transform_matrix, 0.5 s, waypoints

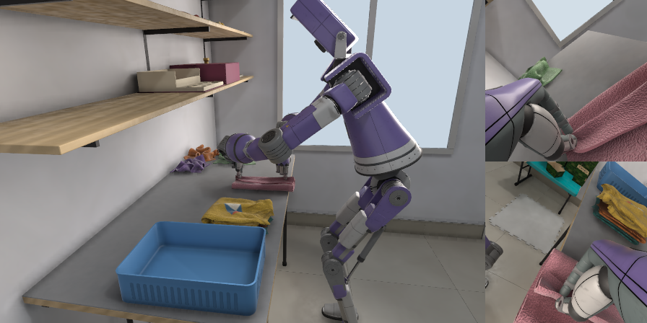R 293 -41 44, -1 -14 -99, 7 99 -14, 0, tips 16 38 124, 17 55 124, 7 45 63, -10 42 56. L 505 -33 43, 0 -14 -99, 1 99 -14, 0, tips 16 -39 123, 17 -55 124, 6 -45 63, -11 -43 56. Base. Camera 181 1299 569, 21 -92 -32, -98 -21 -3
right matrix: -0.997 0.074 -0.010 0.293 0.075 0.987 -0.141 -0.041 0.000 -0.141 -0.990 0.044; gripper: 0.000; thumb: 0.016 0.038 0.124; index: 0.017 0.055 0.124; middle: 0.007 0.045 0.063; ring: -0.010 0.042 0.056
left matrix: -1.000 0.013 0.002 0.505 0.012 0.990 -0.144 -0.033 -0.004 -0.144 -0.990 0.043; gripper: 0.000; thumb: 0.016 -0.039 0.123; index: 0.017 -0.055 0.124; middle: 0.006 -0.045 0.063; ring: -0.011 -0.043 0.056
base: 0.000 0.000 0.000

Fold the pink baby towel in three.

right matrix: -0.997 0.074 -0.011 0.294 0.075 0.987 -0.141 -0.048 0.000 -0.141 -0.990 0.045; gripper: 0.016; thumb: 0.014 0.024 0.124; index: 0.015 0.069 0.125; middle: 0.006 0.043 0.072; ring: -0.010 0.040 0.066
left matrix: -1.000 0.013 0.003 0.504 0.012 0.990 -0.144 -0.040 -0.004 -0.144 -0.990 0.045; gripper: 0.017; thumb: 0.014 -0.024 0.124; index: 0.015 -0.069 0.125; middle: 0.007 -0.043 0.074; ring: -0.010 -0.040 0.067
